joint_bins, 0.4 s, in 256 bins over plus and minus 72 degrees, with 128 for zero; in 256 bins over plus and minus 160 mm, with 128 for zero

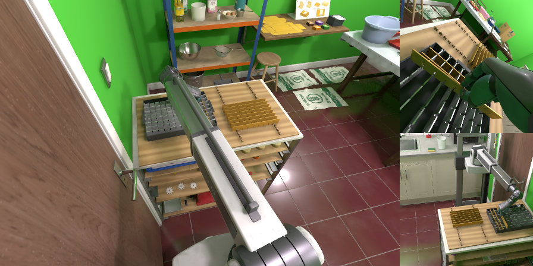R joints -13 88 290 -38 -95 95, 815 56 971, -6 -4 -100, 10 -99 3, 0, tips 14 41 121, 23 54 121, 5 53 122, -8 29 64, -17 31 57. Torso joints 698. Base. Head -10 50. Camera 30 159 1673, 63 -11 -77, -17 -99 0

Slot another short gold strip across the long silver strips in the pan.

128 127 129 128 129 129 0 128 128 128 128 128 128 128 128 128 128 128 128 128 128 128 128 128 128 128 128 128
